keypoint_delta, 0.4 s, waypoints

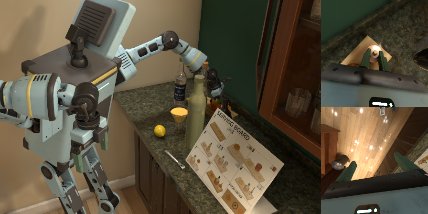R -194 650 770, 0 100 0, 46 0 89, 110. L 402 940 1594, 53 83 -19, -38 3 -92, 23. Base. Camera 1891, 1 52 86, 100 -2 0

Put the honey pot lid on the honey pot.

R500500500 L499501500493501483508499520 B500500500
